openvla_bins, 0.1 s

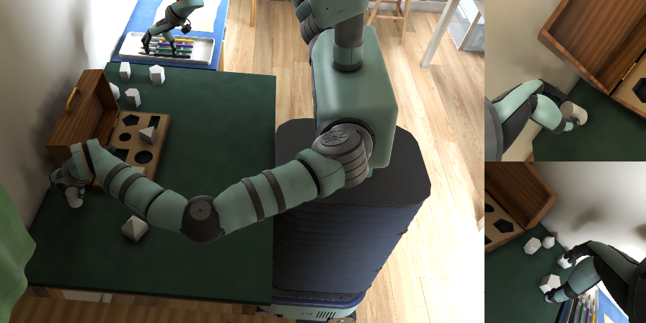R -255 -346 1278, -5 65 76, -100 -7 0, 70, tips 13 -2 104, 17 81 105, 4 80 105. L -424 80 1016, -5 65 76, 97 20 -11, 26, tips 13 -18 104, 18 -57 105, 3 -56 105. Base. Camera 1728, 5 -65 -76

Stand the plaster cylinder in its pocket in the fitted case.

128 128 128 128 128 128 220 128 128 128 128 128 128 128 128 128 142 126 129 129 129 130 35 128 128 128 128 128 128 128 128 128 128 128 128
